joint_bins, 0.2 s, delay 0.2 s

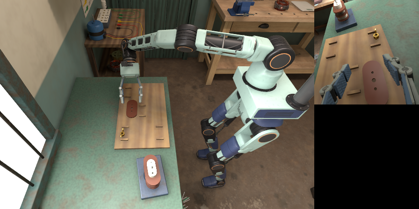R joints 4 82 -41 52 -97 -101 -140, 628 -11 91, -6 80 -60, 100 6 -2, 76. Torso joints 412. Base. Camera 533 640 814, -4 -65 -76, -100 2 3

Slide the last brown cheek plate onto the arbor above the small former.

130 129 128 125 128 127 130 142 128 128 128 128
